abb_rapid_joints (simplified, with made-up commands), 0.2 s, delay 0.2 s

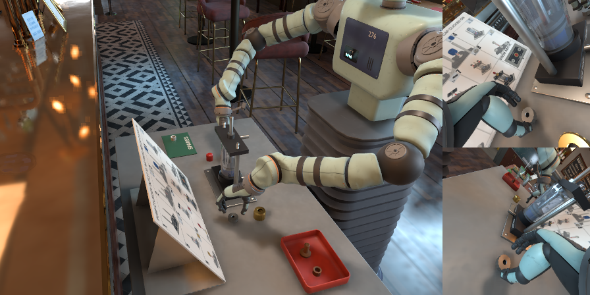R joints 46 52 -72 89 97 -38 -26, 440 -163 43, 0 0 -100, 35 94 0, 40, tips 13 13 105, 20 66 105, 6 66 105. L joints 49 43 -71 83 54 -42 44, 519 149 43, 0 0 -100, -87 50 0, 41, tips 12 -12 104, 20 -66 105, 6 -66 106. Torso joints 351. Base. Camera 783 818 750, -26 -78 -56, -95 31 1
T_ROB_R: MoveAbsJ [45.9,52.3,-71.6,89.4,97.5,-38.4,-26.4], v10, fine, tool0;
T_ROB_R: g_MoveTo 40.2;
T_ROB_R: Set_thumb [13.2,13.3,104.5];
T_ROB_R: Set_index [20.4,66.1,105.2];
T_ROB_R: Set_middle [5.6,66.1,105.3];
T_ROB_L: MoveAbsJ [49.0,43.4,-70.8,82.8,54.1,-42.1,44.1], v10, fine, tool0;
T_ROB_L: g_MoveTo 41.1;
T_ROB_L: Set_thumb [12.4,-12.5,104.5];
T_ROB_L: Set_index [19.9,-66.3,105.2];
T_ROB_L: Set_middle [5.7,-66.1,105.6];
Set_torso [350.6];
Set_base [0.0,0.0,0.0];

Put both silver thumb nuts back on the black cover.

T_ROB_R: MoveAbsJ [43.7,49.2,-71.2,84.4,98.5,-37.1,-31.5], v100, fine, tool0;
T_ROB_R: g_MoveTo 40.4;
T_ROB_R: Set_thumb [13.3,13.1,104.5];
T_ROB_R: Set_index [20.4,65.8,105.2];
T_ROB_R: Set_middle [5.6,66.2,105.2];
T_ROB_L: MoveAbsJ [48.0,40.6,-72.4,77.5,52.0,-37.7,42.3], v150, fine, tool0;
T_ROB_L: g_MoveTo 41.0;
T_ROB_L: Set_thumb [12.5,-12.2,104.5];
Set_torso [352.1];
Set_base [0.1,0.2,0.0];
